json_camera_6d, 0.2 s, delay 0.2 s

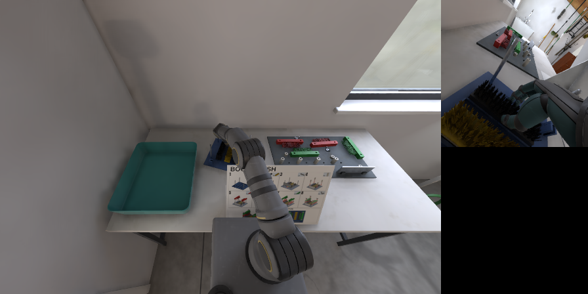R 112 31 894, 4 51 86, 95 26 -19, 25, tips 14 21 104, 21 58 105, 5 59 105. Base. Head 0 50. Camera 749, 0 -64 -77
{"arm": {"position": [0.112, 0.031, 0.894], "rotation": [0.319, -0.821, 0.474, 0.947, 0.257, -0.192], "gripper": 0.025, "thumb": [0.014, 0.021, 0.104], "index": [0.021, 0.058, 0.105], "middle": [0.005, 0.059, 0.105]}, "base": [0.000, 0.000, 0.000], "head": [0.000, 0.871]}

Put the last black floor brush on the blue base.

{"arm": {"position": [0.110, 0.031, 0.896], "rotation": [0.318, -0.820, 0.475, 0.947, 0.251, -0.199], "gripper": 0.027, "thumb": [0.014, 0.020, 0.104], "index": [0.020, 0.060, 0.105], "middle": [0.006, 0.060, 0.105]}, "base": [0.000, 0.000, 0.000], "head": [-0.001, 0.871]}
